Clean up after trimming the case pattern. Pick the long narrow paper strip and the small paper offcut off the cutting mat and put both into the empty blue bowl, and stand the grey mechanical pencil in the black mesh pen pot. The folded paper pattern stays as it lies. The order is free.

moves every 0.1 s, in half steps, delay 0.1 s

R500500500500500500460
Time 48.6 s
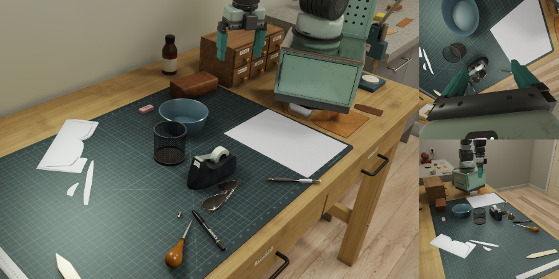C533 R528621529499600500592500538094e572512576

R493506496501496502460
R482514491502490507460
R465524484503482511460
R449534475504476516460
R438538470505472518500
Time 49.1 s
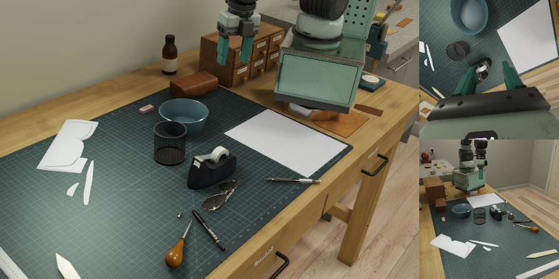C533 R522625526493600502588505547050e570514573

R432538469505468520500
R430538466504466522500
R435536465504468522500
R433536465506470522500
R430536466506468522500
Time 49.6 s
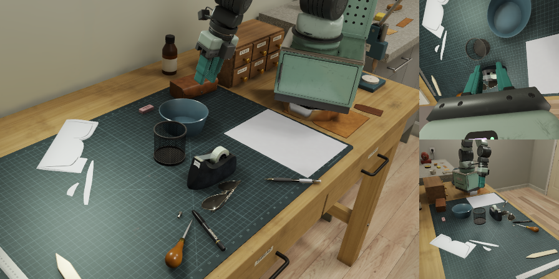C533 R504635517474597502568517571032e561522561

R433536465505468520500
R431534464505468520500
R431534464506468522500
R433534465506468522500
R433532465504468522500
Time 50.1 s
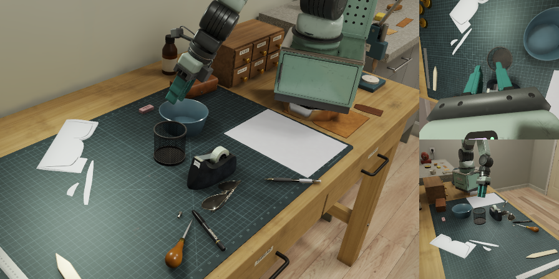C533 R486645508456590497540523589032e555533549

R432532462504468522500
R432534462504468522500
R432534462504468522500
R435532463505468520500
R433532463507468521500
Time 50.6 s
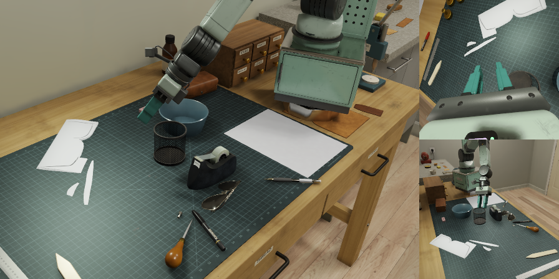C533 R467654497442580485507523597032e551548537

R433532463504468522500
R435534463504468522500
R435534463504470522500
R436534462504468522500
R436536462504468522500
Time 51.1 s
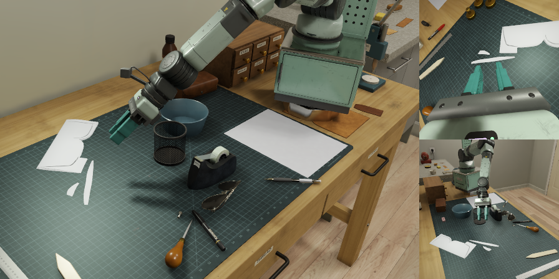C533 R450664487434569470474516595032e548569527

R436538462506468522500
R438540462504468522500
R439544465505468520500
R447550467503474518500
R452558472503482513500
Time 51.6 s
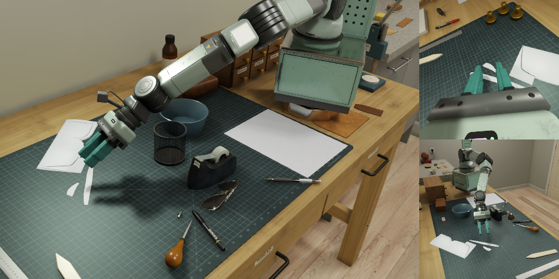C533 R434675477434559454445503584032e541597527

R464552480500490506500
R475532491
R487514496498500501500
R492504498
hold
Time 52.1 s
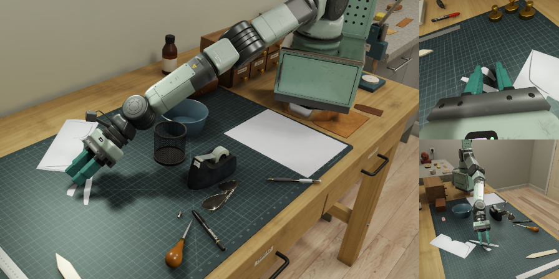C533 R427685473434556450440500580032e530616539

hold
hold
R500502500
R500508500
R498510499
R498512499
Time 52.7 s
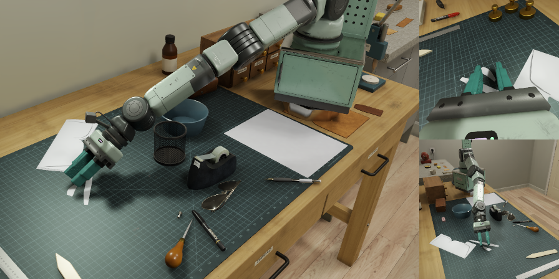C533 R427686473434556450440500580032e529617540

R499510498
R501510498
R500512500
R498512499
R498512501e493532525
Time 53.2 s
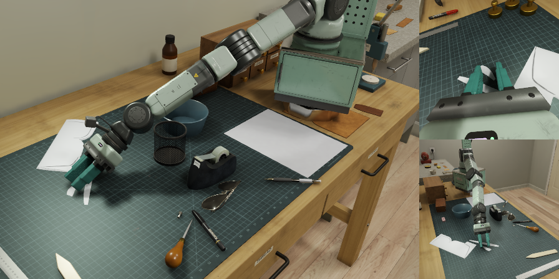C533 R427689473434556450440500580032e528623543

R500500500e501496496
R504500501e504482485
hold
hold
hold
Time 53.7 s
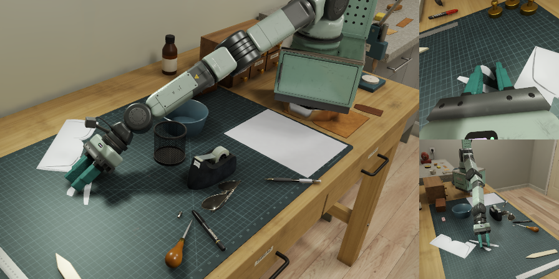C533 R427689473434556450440500580032e528624544

hold
R500502500
R500504500500500500469
R500506500
hold
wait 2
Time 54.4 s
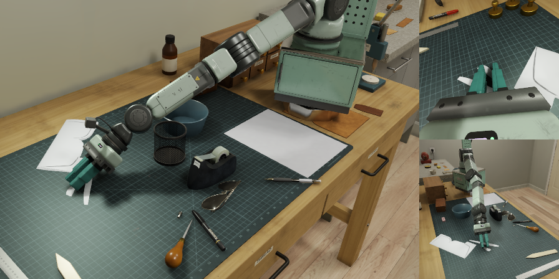C533 R427689473434556450440500580011e528625545

hold
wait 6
Re507510498
R495496509500502500500e510496486
R497488518502502499500e518464464
R515486521504500495500e528430443
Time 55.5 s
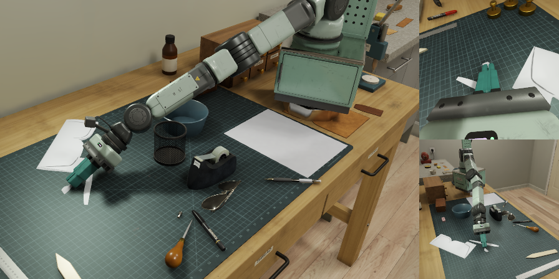C533 R426689474433556451441500580001e528625544

R531478531505502491500e537410435
R535470547507504489500e541408441
R535462568508504488500e538408452
R540460582508504486500e534406466
R546458589511506484500
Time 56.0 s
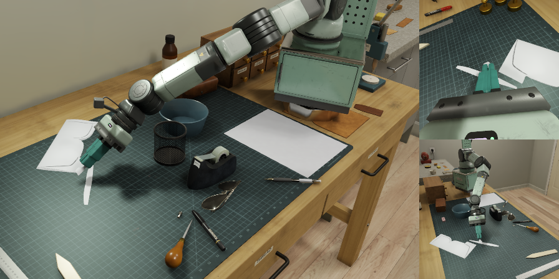C533 R434681487438564455443501582001e537603529

R550462591511506484500
R552468591511506484500
R555470592511506482500
R559472587511506482500
R561476587511506484500
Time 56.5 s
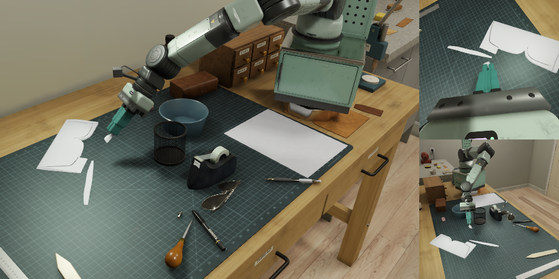C533 R448671511445576464447502585001e545580526

R563480586511506484500
R568482585511506482500
R573486582511506482500
R578492580511506484500e522460504
R581502576511506484500e522470502
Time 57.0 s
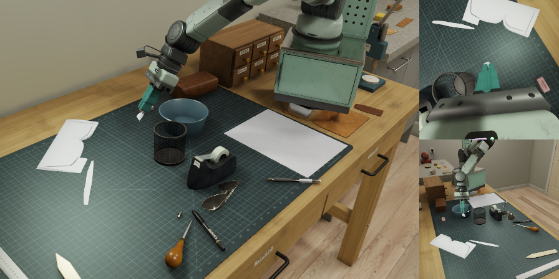C533 R467666534455586474452502588001e551564528

R582510572511506484500e516478502
R581524566509506484500e511492499
R577542559509506484500
R562558546508504486500
R545566531507502491500
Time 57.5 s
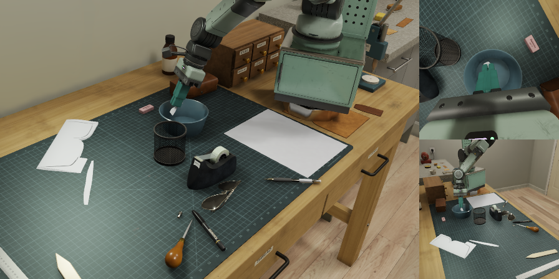C533 R488673551466593483457501590001e555560527

R524554517504502495500
R511536507
R503518503
hold
R500500500
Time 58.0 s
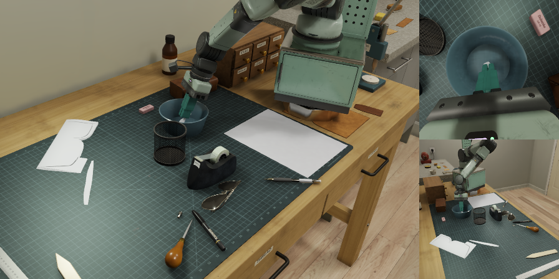C533 R493683555470594486458500591001e553569524

hold
R500500500500500500527
hold
hold
hold
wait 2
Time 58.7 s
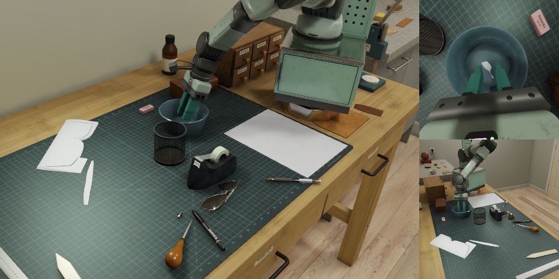C533 R493683555470594486458500591028e552569524

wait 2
R494482492499498502521
R488460484498496506500
R477436471496494507500
R466422457493492509500e523442515
R454424442493490511500e523450515
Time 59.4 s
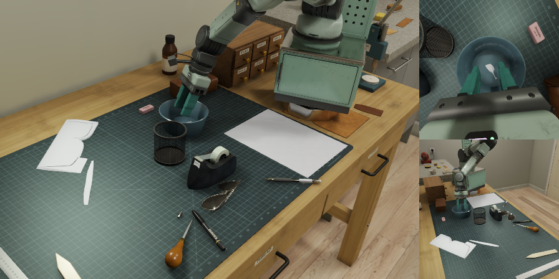C533 R490675551467593483455500589048e555563526

R446438431493490511500e513466512
R438454423493492511500e504486507
R434470417493492511500e494506500
R432486415493490511500e485522494
R429498412493490511500e479536492
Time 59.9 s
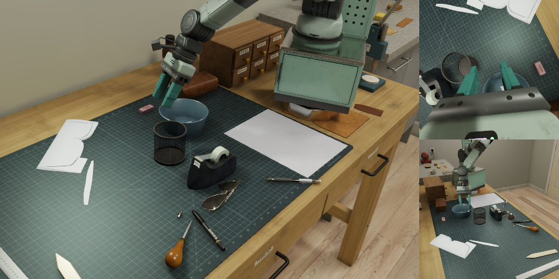C533 R475660532460588474448501585049e558555528

R432508415493492511500
R431516410490490512500
R433524413492490512500
R434528415493490511500
R434534417492490512500
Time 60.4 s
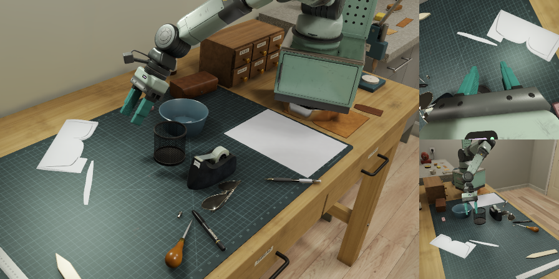C533 R457662508455582465440501580049e550568526

R434540417490490512500
R439546421491492510500
R441550428493492511500
R449558436493492509500
R461560452496496507500
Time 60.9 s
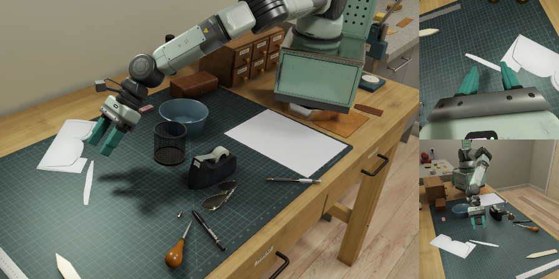C533 R439673486451575455433500574049e538590529

R477550471497498503500
R489534487
R495516496
hold
hold
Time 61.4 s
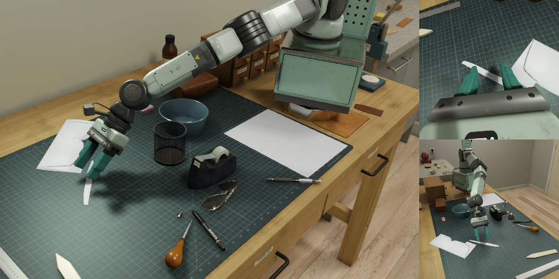C533 R434684479450572453432500573049e532607535

R499502502
R499502502500500500497
R500510500
R502518501
R501522502
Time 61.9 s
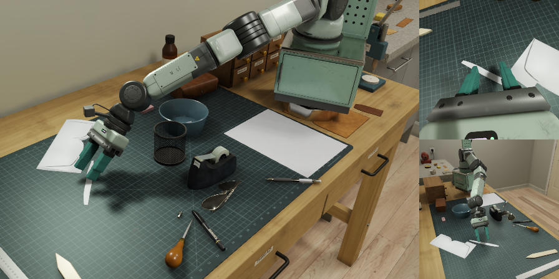C533 R434685479450572453432500573047e532608535

R502524501
R502518501
R500514500
hold
hold
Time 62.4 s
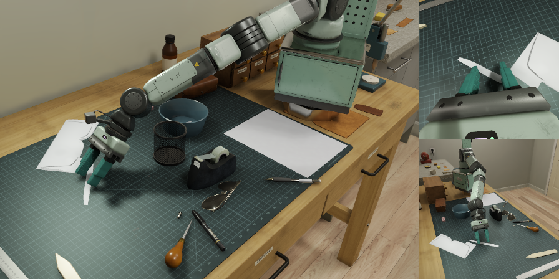C533 R434689479450572453432500573046e531612537

R502506501500500500460
R502506501500500500460
R502506501500500500460
R500506500500500500460
R502506499500500500490
